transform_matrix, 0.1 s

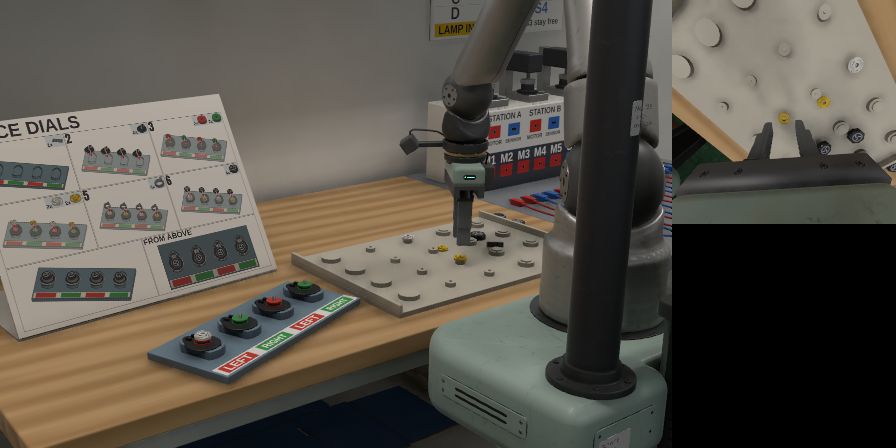R 410 -125 58, 0 0 -100, 82 -58 0, 32. Base. Camera -608 863 507, 77 -56 -29, -59 -81 0
matrix: 0.579 0.815 0.002 0.410 0.815 -0.579 0.001 -0.125 0.002 0.001 -1.000 0.058; gripper: 0.032
base: 0.000 0.000 0.000

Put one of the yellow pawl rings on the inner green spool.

matrix: 0.583 0.813 0.002 0.410 0.813 -0.583 0.001 -0.125 0.002 0.001 -1.000 0.047
